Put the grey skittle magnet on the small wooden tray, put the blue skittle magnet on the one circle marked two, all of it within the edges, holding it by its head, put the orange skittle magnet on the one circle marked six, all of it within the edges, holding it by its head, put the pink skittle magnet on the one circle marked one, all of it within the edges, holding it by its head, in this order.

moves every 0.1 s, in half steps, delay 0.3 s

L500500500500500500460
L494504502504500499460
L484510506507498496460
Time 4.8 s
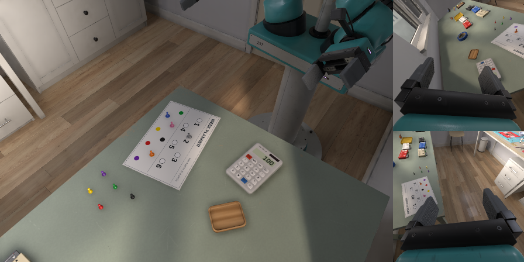C552 R479606468423534446437480575094 L570605363432525432459565565094

L465520511513496494460
L443532519521496491460
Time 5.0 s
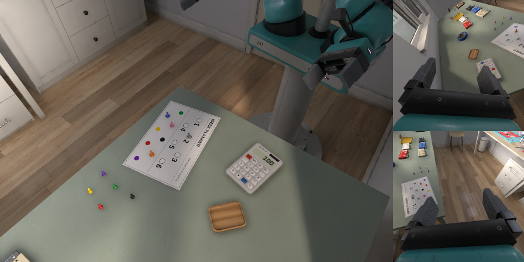C552 R479606468423534446437480575094 L569605363432527432460564565079

L424542524525496490463
L415546526525494490500
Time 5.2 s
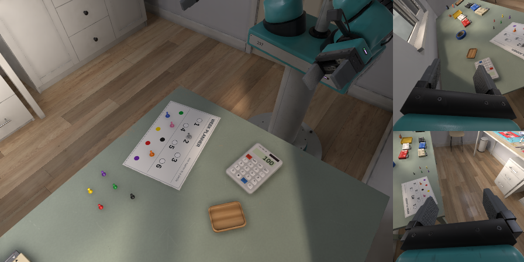C552 R479606468423534446437480575094 L566607364433531432460562568061

L411548530525494490500
L411548530528496490500
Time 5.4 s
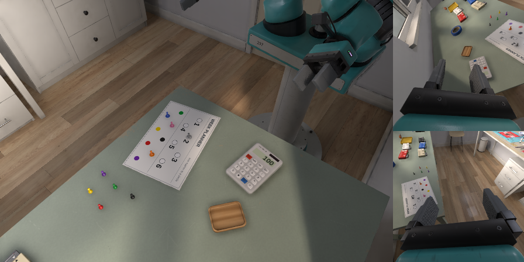C552 R479606468423534446437480575094 L558611367436540434461557572043

L412550529528496490500
L411548530527496488500
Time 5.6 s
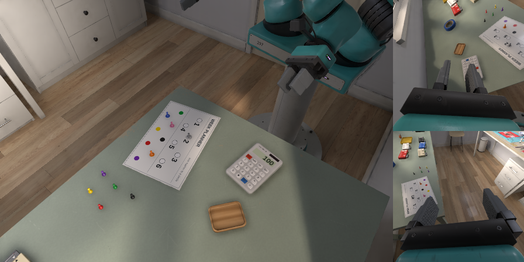C552 R479606468423534446438480575094 L548617370439548437461551577025

L411550530525496490500
L414550527526496491500
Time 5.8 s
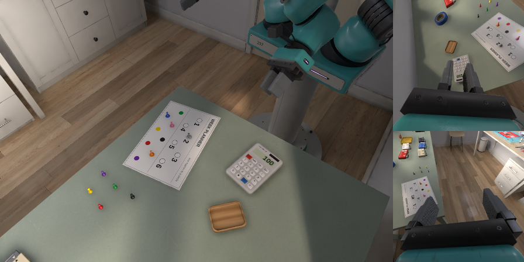C552 R479606468423534446437480575094 L538622373443557441462545581024

L412556526528496490500
L415558523527494488500
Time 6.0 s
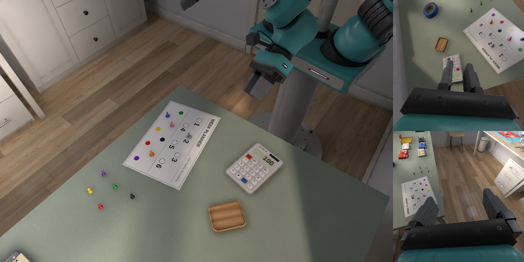C552 R479606468423534446438480575094 L528628377446565446462538584024

L420564519525494490500
L423570517526496491500
